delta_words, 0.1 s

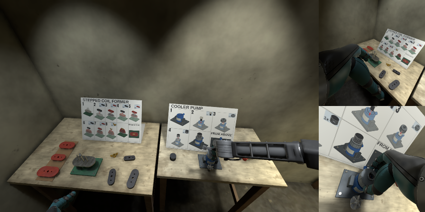R 314 714 458, 1 100 -1, 39 0 92, 45, tips 17 14 124, 23 76 125, 6 73 125, -10 44 55. L -214 471 127, 30 78 55, 86 4 -51, 96, tips 15 12 123, 21 -106 124, 4 -106 125, -13 -107 122. Base. Camera 800, 0 62 79, 100 0 0

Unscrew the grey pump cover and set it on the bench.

R left 4 up 3 away 1 ccw 1 tipleft 1 close 15t504538489i498482496m500487496r500500500 L left 1 up 1 away 1 tipaway 0 B500500500
